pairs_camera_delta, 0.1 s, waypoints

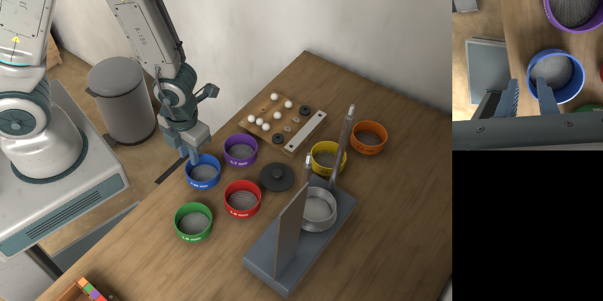R -84 11 970, 5 61 79, 76 49 -42, 24. Base. Camera 822, -5 -61 -79

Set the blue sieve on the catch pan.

position x=+1 y=+12 z=+15 rotation rx=+0.1 ry=-0.1 rz=-0.1 | base forward=+0 left=+0 turn_left=+0.0
